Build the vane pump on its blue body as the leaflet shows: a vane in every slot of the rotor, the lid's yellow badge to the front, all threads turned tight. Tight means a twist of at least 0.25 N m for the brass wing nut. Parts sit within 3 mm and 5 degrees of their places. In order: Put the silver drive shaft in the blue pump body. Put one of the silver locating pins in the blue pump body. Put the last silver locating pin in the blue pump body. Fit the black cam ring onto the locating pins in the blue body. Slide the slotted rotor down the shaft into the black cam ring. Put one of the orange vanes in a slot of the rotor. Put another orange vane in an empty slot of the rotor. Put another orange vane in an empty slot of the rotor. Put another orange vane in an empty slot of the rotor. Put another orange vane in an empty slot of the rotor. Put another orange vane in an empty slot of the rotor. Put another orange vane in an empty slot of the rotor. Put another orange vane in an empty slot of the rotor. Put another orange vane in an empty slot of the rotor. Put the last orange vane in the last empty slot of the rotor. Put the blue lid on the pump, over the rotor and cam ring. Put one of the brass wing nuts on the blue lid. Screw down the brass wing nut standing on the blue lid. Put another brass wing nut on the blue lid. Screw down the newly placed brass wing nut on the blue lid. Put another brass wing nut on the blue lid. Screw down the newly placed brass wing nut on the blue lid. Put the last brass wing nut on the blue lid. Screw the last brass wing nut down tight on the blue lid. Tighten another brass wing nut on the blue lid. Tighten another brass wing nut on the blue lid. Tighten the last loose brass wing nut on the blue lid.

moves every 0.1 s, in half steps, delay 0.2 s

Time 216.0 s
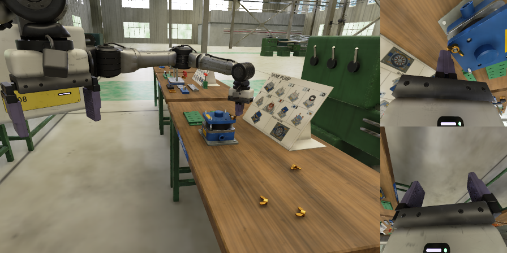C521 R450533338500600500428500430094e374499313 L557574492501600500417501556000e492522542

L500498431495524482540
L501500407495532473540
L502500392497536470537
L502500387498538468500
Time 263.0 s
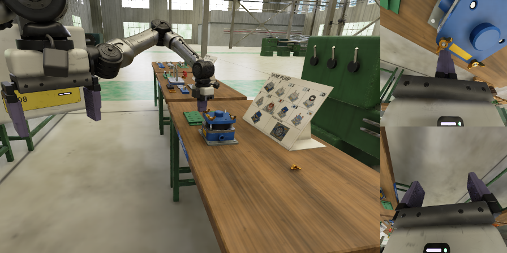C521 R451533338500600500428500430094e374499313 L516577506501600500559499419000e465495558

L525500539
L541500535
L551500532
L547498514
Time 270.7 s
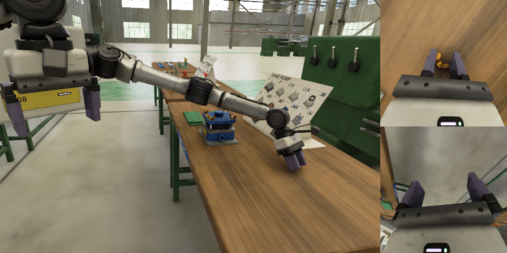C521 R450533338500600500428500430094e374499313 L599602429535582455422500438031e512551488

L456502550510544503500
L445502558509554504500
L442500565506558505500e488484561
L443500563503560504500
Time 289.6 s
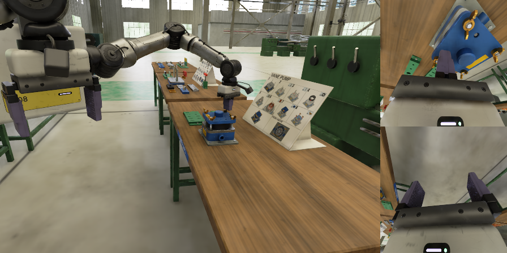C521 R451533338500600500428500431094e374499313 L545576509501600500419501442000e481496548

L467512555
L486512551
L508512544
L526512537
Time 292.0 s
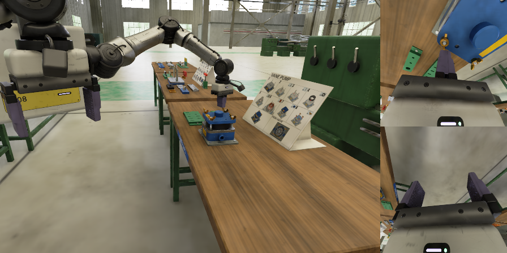C521 R450533338500600500428500430094e374499313 L543576522500600500419500442000e476493551

L520512492
hold
hold
hold
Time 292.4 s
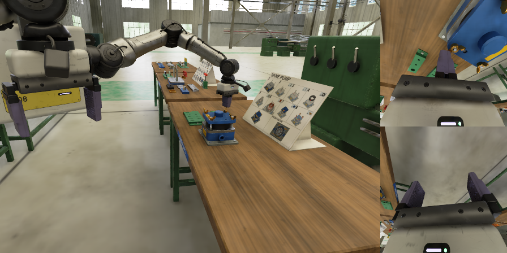C521 R450533339500600500428500430094e374499313 L547576522500600500419500442000e479496550

hold
L500490496500496500514
L499472493500488500500
L496466489500462500500
L495474487500436500500
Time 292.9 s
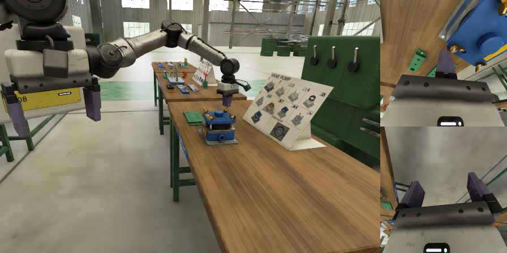C521 R450533338500600500428500431094e374499313 L547573521499600500421500439000e478495550

L494486481501416498500
L491498478501408498500
L492512480498420499500
L496522485498438499500
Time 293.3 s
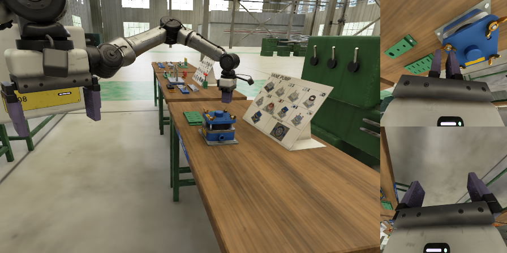C521 R450533338500600500428500430094e374499313 L546570518500600501460501409014e478492549

L497530492500464500500
L499530497
L498520499500498500500
hold
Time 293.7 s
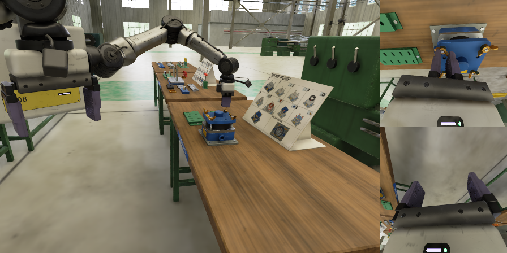C521 R450533338500600500428500430094e374499313 L545575515500600500497500400014e480492548

L500502500
hold
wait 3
L499508502500508500500
L498512504500520500500
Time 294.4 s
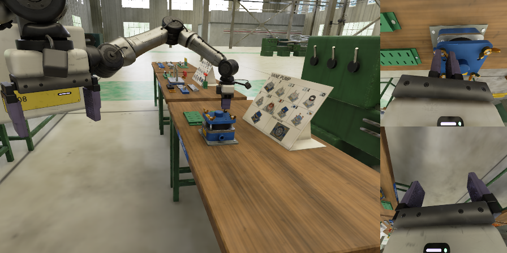C521 R450533338500600500428500430094e374499313 L545576515500600500497500400014e480492548

L498514504502552501500
L498514504502584501500
L498514504502598501500
L498514504502602501500
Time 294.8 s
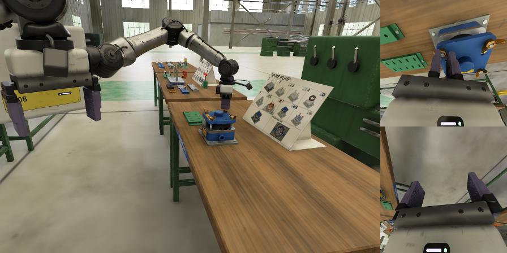C521 R450533338500600500428500430094e374499313 L545576515500600499462499408015e479494548

L499514502502602501500
L501514503501602498500
L502514501501602498500
L500514500501602498500
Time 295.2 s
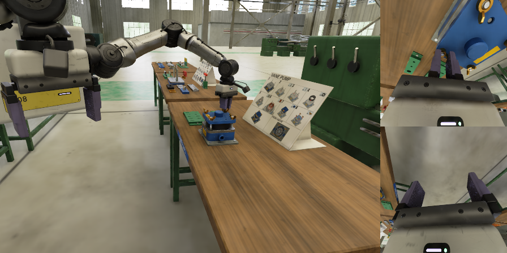C521 R450533338500600500428500430094e374499313 L545576515499600500414499449015e479495549

L501514498500602500500
L501514498500602500500
L501512498501602498500
L500512496501604498500
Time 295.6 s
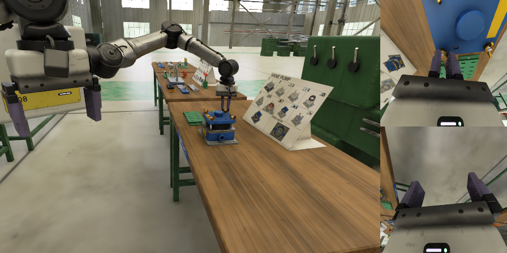C521 R450533339500600500428500430094e374499313 L545576516499600500405499531015e479498551

L500512496500602500500
L498512495499602502500
L498512495497602501500
L496512494497602501500
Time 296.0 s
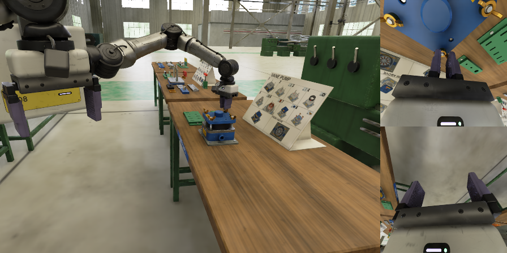C521 R451533339500600500428500430094e374499313 L545576516500600501452499588015e478499551

L496512494500602500500
L496512494500596500500
L494512495499562502500
L494512495
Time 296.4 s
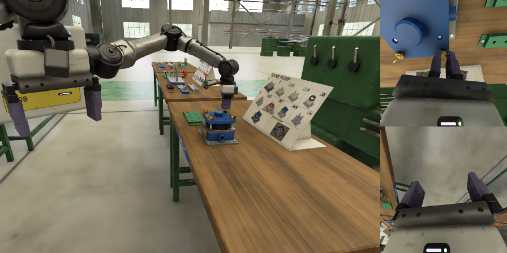C521 R451533339500600500428500430094e374499313 L546576516501600501515499599014e478500552

hold
hold
L496502498500500500500
hold
hold
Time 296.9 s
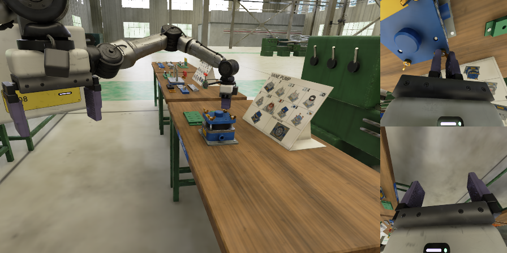C521 R451533339500600500428500430094e374499313 L546576516501600500532499595014e478501552

hold
L498500499500500500500
hold
hold
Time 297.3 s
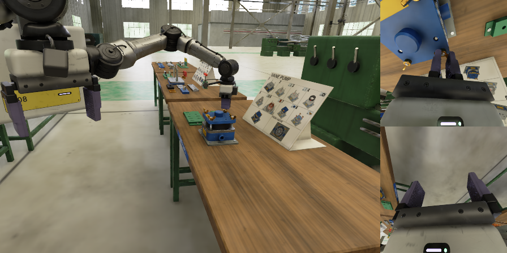C521 R450533338500600500428500430094e374499313 L546576516501600501532499595014e478501552

hold
hold
L498506499499482502504
L496510498499464502500
L497502496499462502500
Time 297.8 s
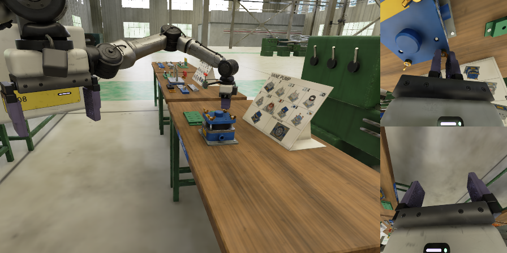C521 R450533338500600500428500430094e374499313 L545576516501600500530499595014e478501552

L497494496500470500500
L498492499500484500500
L499494502500494500500
hold
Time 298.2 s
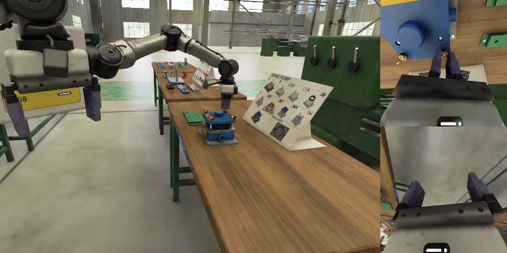C521 R450533338500600500428500430094e374499313 L545576515500600500508500600014e478500552

hold
hold
hold
L502482501500480500496
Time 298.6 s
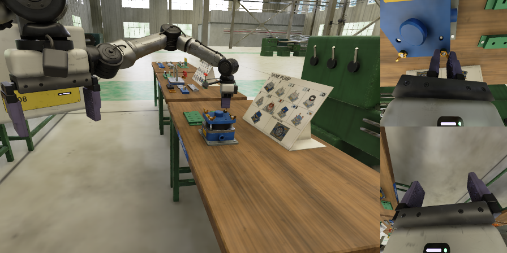C521 R450533338500600500428500430094e374499313 L545575515500600500505500600018e478500552

L502464501500456500500
L502454501500430500500
L500456500500410500500
L501470498500400500500
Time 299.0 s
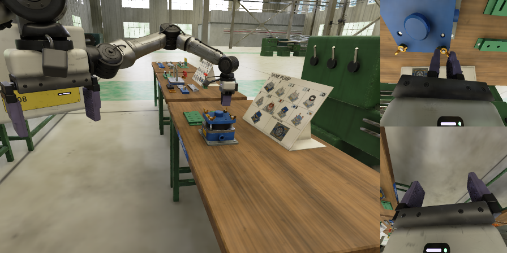C521 R450533338500600500428500430094e374499313 L545571516500600500489500599014e477498552

L500488500500398500500
L500500500500398500500
L500500500500398500500
L502500501500398500500
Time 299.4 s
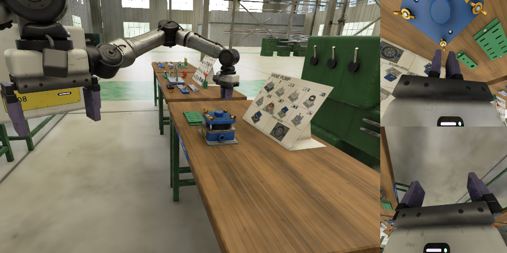C521 R450533338500600500428500430094e374499313 L545565516500600500427500568014e476495552

L502500501500398500500
L503500499500398500500
L500500500500398500500
L500500500500398500500
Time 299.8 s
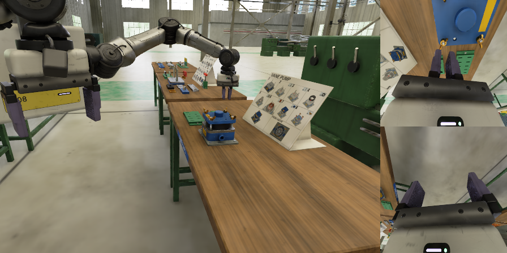C521 R450533338500600500428500430094e374499313 L545565516500600500400500498014e476492550

L500502500500400500500
L503506499500398500500
L502514501500400500500e509486486
L500530500498412499500e511492487
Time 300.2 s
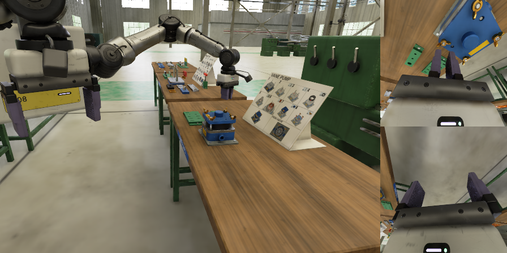C521 R450533338500600500428500430094e374499313 L545565516500600500436500423014e477489548

L500544500498428499500e514502489
L500542500500458500500
L500528500500486500500
L500514500500498500500
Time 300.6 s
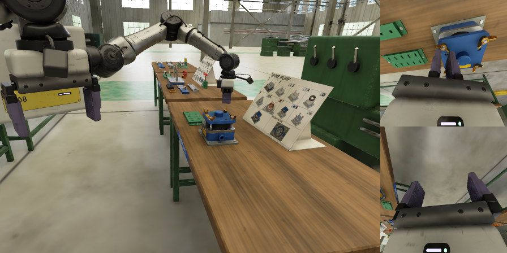C521 R450533338500600500428500430094e374499313 L546571516500600500488500401014e479488546

hold
hold
hold
hold
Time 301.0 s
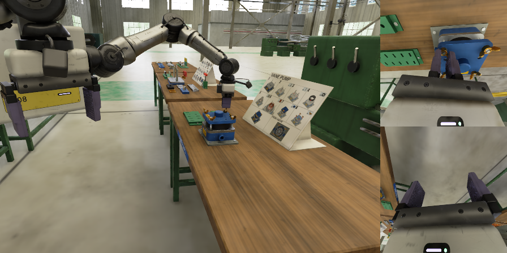C521 R450533338500600500428500430094e374499313 L546575516500600500494500400014e481489546

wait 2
L500506500500508500500
L500512500500514500500
L498514499500518500500
L498512499500522500500
L498514499500540500500
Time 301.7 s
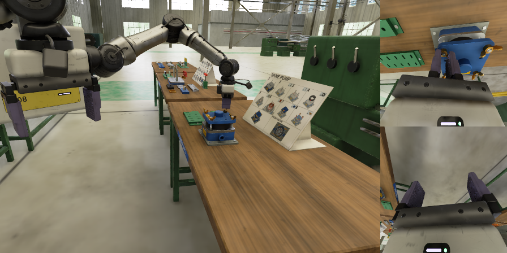C521 R450533338500600500428500430094e374499313 L546576516500600500489500401014e481490546

L498514499500560500500
L497514501500570500500
L497514501500572500500
L497514501502572501500
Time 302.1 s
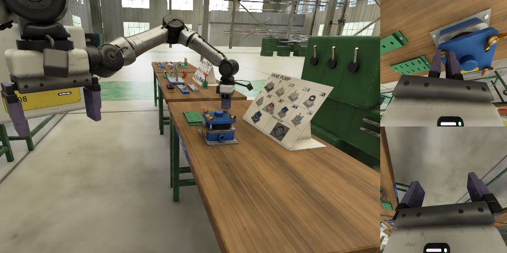C521 R450533338500600500428500430094e374499313 L546576515500600500461500408014e480491547

L497514501502572501500
L497514501502570501500
L499514502500568500500
L499514502500566500500
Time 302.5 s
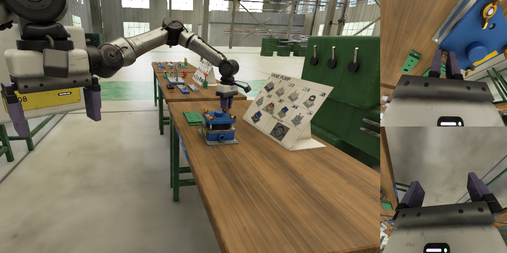C521 R450533338500600500428500430094e374499313 L546576515500600500419500441014e480494548

L499514502502564501500
L499514502502566501500
L499512502500562500500
L497512501500540500500
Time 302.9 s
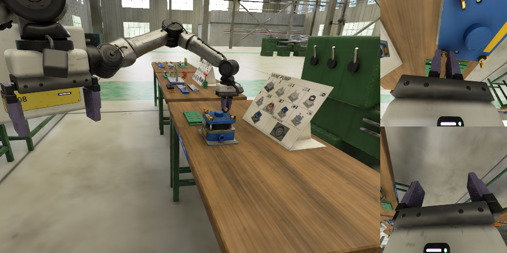C521 R450533338500600500428500430094e374499313 L546576515500600500401500486014e480495549

hold
hold
hold
L499520502502526501500
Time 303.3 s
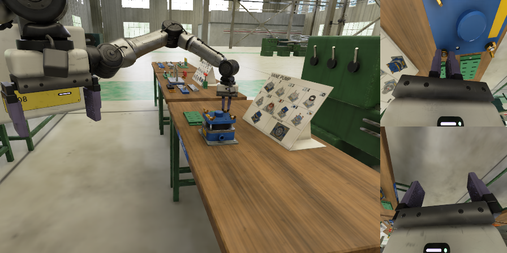C521 R450533338500600500428500430094e374499313 L546576515500600500401500516014e479496550

L498526504502552501500
L498526504500560500500
L498526504502562501500
L498526504503562499500
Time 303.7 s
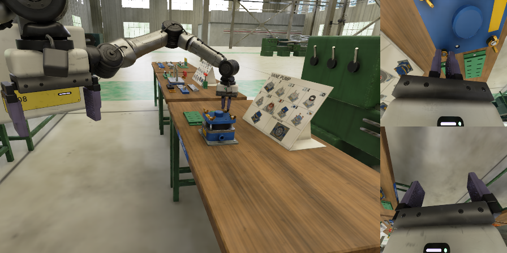C521 R450533338500600500428500430094e374499313 L546576515500600500406500533014e479497550

L498526504501564498500
L500526504500564500500
L499526506502560501500
L501526507501538498500
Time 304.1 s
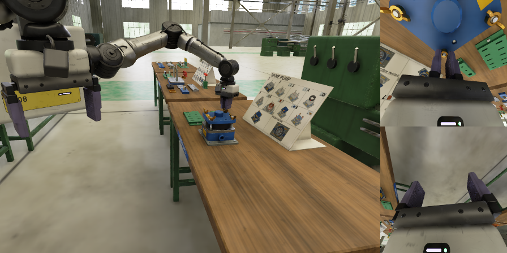C521 R451533338500600500428500430094e374499313 L546576515500600500430501571014e479497550

L502526505501516498500
hold
hold
L503532508501528498500
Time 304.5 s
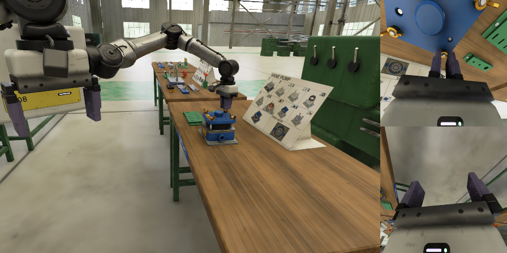C521 R450533338500600500428500430094e374499313 L545576515500600500451500587014e479498551

L505538509503552499500
L506540510503560499500
L505540507501562498500
L504540506501564498500
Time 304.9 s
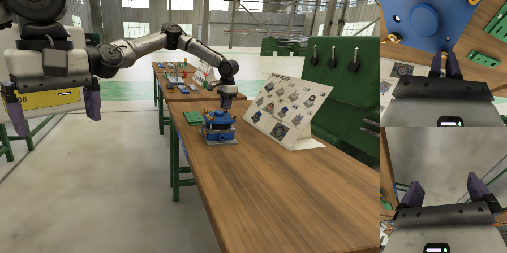C521 R450533338500600500428500430094e374499313 L546576515500600500472500596014e479499551

L504540506501562498500
L506540505499548497500
L509540504499532497500
R500500500 L500500500500496500500
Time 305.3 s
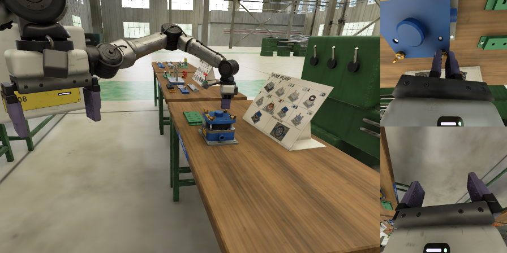C521 R450533338500600500428500430094e374499313 L545576516499600501513499599012e478499551

hold
hold
hold
hold
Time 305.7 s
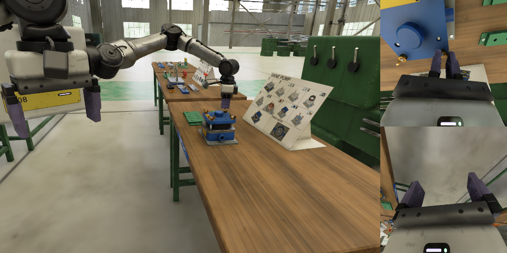C521 R450533338500600500428500430094e374499313 L545576516499600501513499599014e479500551

L504506497499526497500
L506512496499546497500
L504514495498536499500
hold
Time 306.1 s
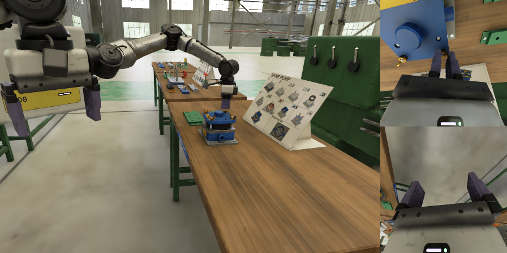C521 R450533339500600500428500430094e374499313 L546576516500600500525500597014e478500551

L500514496
hold
L499500497500500500500
hold
hold
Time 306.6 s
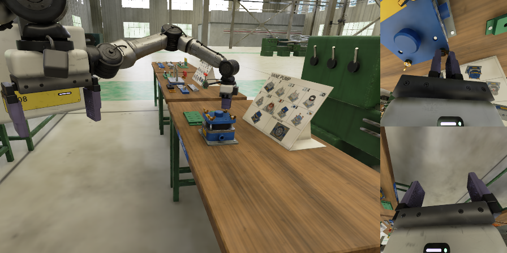C521 R450533339500600500428500430094e374499313 L546576516500600500535500594014e479500551

hold
hold
L500508500500482500504
L501510498500464500500
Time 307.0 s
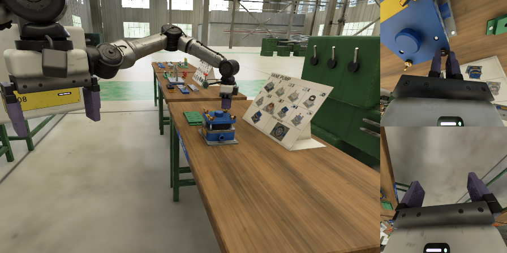C521 R450533338500600500428500431094e374499313 L546576516500600500535500594014e479500551

L499502497500462500500
L500494496501470498500
L501492498501482498500
hold
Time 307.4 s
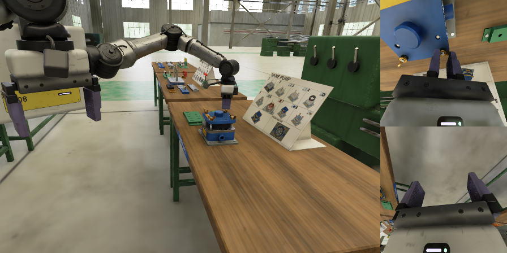C521 R450533339500600500428500430094e374499313 L546576516500600500517500599018e479500551

hold
hold
L501488498500480500496
L501478498500454500500
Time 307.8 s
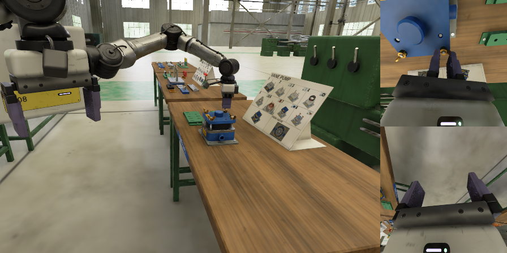C521 R450533338500600500428500430094e374499313 L546575516501600500509500600018e478499551

L500484500500428500500
L499496502500410500500
L500502500498400499500
L500500500498398499500
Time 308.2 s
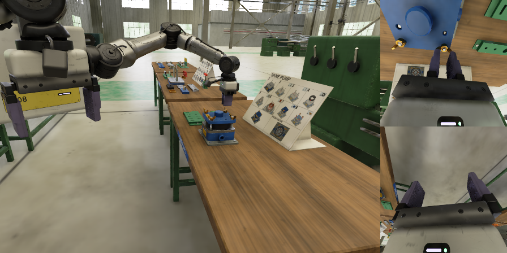C521 R450533338500600500428500430094e374499313 L546572515501600501477500597018e478498551

L500500500500398500500
L500500500500398500500
L500500500500396500500
L500500500500398500500
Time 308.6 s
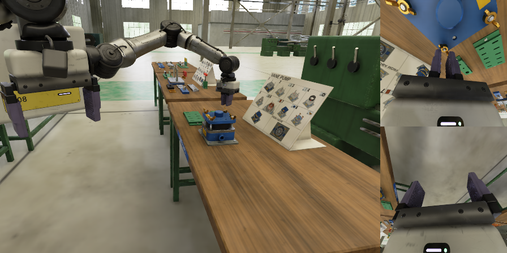C521 R450533338500600500428500430094e374499313 L546572516501600500417500555014e478496550

L500500500500398500500
L500500500500398500500
L500500500498398499500
L500500500498398499500
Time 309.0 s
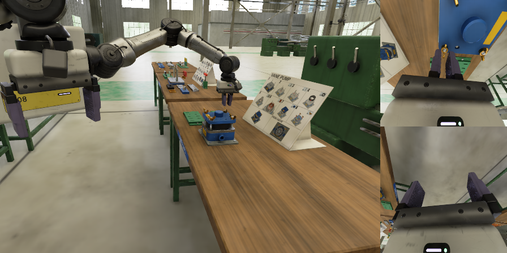C521 R450533338500600500428500430094e374499313 L546572515500600501402500481014e479493549

L500500500500398500500
L500500500500400500500e506482487
L500500500500410500500
L500502500500428500500
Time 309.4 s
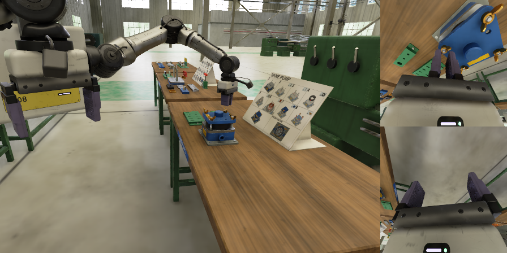C521 R450533338500600500428500430094e374499313 L546572515500600500442500418014e479491547

L500512500500458500500
L500520500500484500500
L498518499
hold
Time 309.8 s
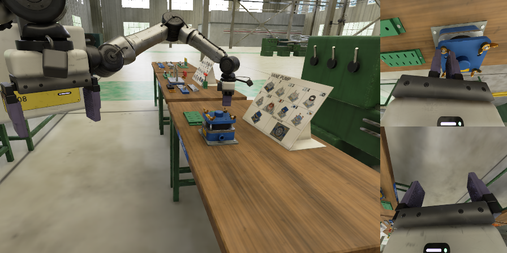C521 R450533338500600500428500430094e374499313 L546574516500600501492501400014e481489545

hold
hold
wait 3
L500504500500514500500
L499510502500530500500
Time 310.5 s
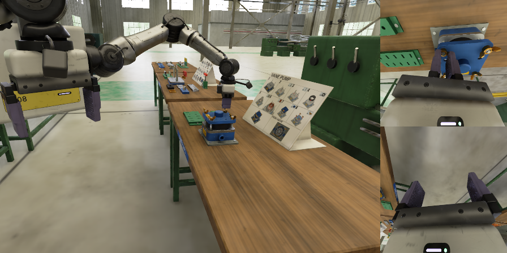C521 R450533338500600500428500430094e374499313 L546575515500600500492500400014e481489545

L497512501500536500500
L497512501500538500500
L496512500499552502500
L494512499501566503500
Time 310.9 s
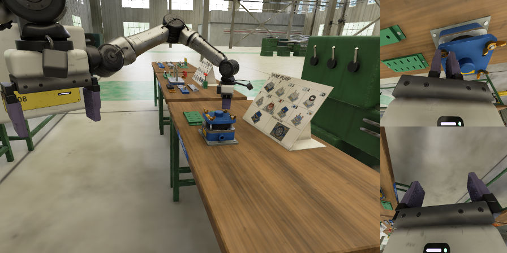C521 R450533338500600500428500430094e374499313 L546576516500600500475500403014e481491546

L496512500500570500500
L496512500500568500500
L494512499502566501500
L497512501502566501500
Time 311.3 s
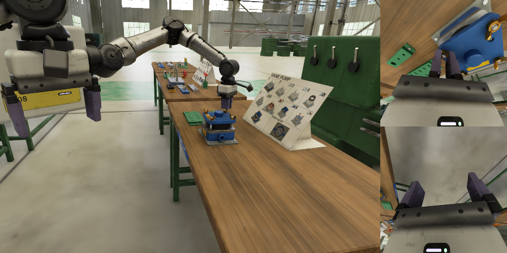C521 R451533338500600500428500430094e374499313 L546576516500600500436500423013e480493547

L496512500499566502500
L493512501499562502500
L493512501502538501500
L493512501502514501500
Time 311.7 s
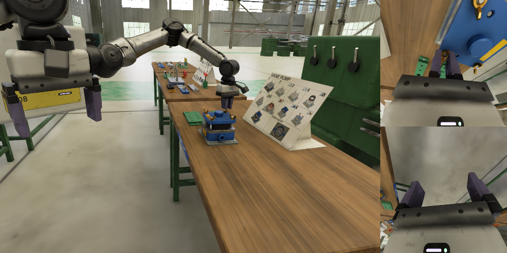C521 R451533338500600500428500430094e374499313 L546576515501600499408500462014e480494548

hold
hold
L491516500504526502500
L495512502504552502500
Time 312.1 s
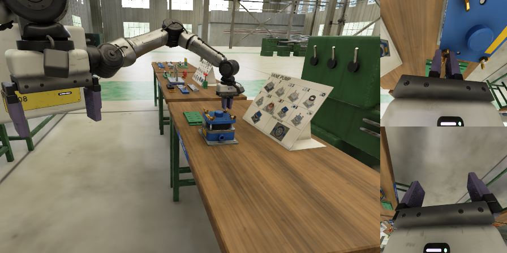C521 R451533338500600500428500430094e374499313 L546577516501600499402501478014e480495549

L497506501504560502500
L498506499502560501500
L496506498500562500500
L495506497499562502500
